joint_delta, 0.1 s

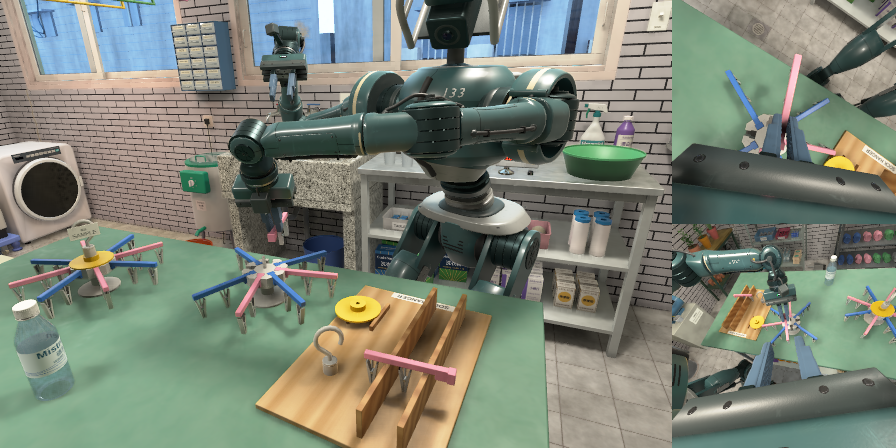R joints 22 70 39 131 -64 96 7, 310 -289 391, 56 55 -62, 70 -71 0, 30. L joints 93 -7 -97 51 -58 83 -83, 469 -123 149, -31 -27 -91, -66 75 1, 9. Torso joints 318. Base. Camera 896 559 462, -61 -70 -37, -74 67 -4

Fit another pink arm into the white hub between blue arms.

L471447492410487510438491 B500500500
